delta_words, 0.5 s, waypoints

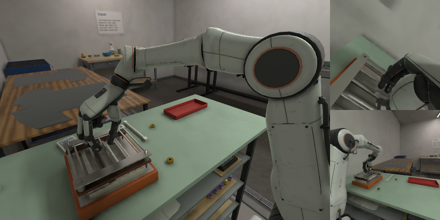R -212 331 468, -5 100 -3, -81 -6 -58, 22, tips 21 45 177, 34 88 178, 9 88 177, -14 57 94, -30 56 85. Base. Camera 468, -1 42 91, 100 2 0

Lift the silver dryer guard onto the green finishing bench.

R down 6 tipaway 0 close 7t500505500i500496500m500496500l500500500 B500500500
